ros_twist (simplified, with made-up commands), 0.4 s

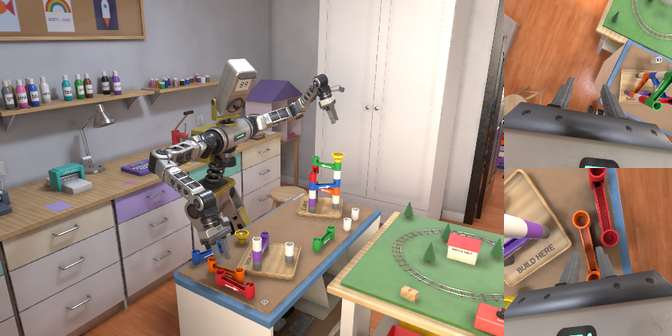R 383 -632 79, 34 -6 -94, -16 -99 0, 30. L 481 339 383, 36 10 -93, 5 -99 -9, 50. Base. Camera 1008 -1625 780, -43 85 -31, 89 45 -2

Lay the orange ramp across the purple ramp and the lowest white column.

right_twist: {linear: {x: 0.013, y: -0.002, z: -0.094}, angular: {x: 0.01, y: 0.00, z: 0.00}}
right_gripper: {position: 0.030}
left_twist: {linear: {x: 0.000, y: 0.000, z: 0.000}, angular: {x: 0.00, y: 0.00, z: 0.00}}
left_gripper: {position: 0.050}
cmd_vel: {linear: {x: 0.000, y: 0.000}, angular: {z: 0.000}}
